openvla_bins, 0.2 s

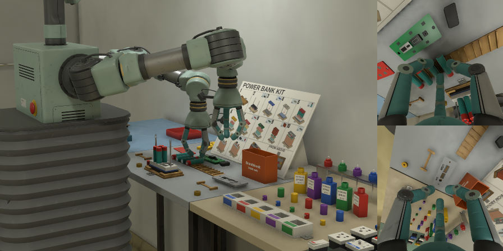R 120 29 1934, 1 98 20, 85 -11 51, 25, tips 0 -21 146, 18 10 147, -18 10 146. L 34 94 2195, 1 98 20, 52 17 -84, 31, tips 0 23 146, 21 -12 146, -20 -11 147. Base. Camera 577, -1 -98 -20

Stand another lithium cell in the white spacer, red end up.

128 128 128 128 128 128 46 128 128 128 128 128 128 128 128 128 123 140 128 128 128 128 56 128 128 128 128 128 128 128 128 128 128 128 128
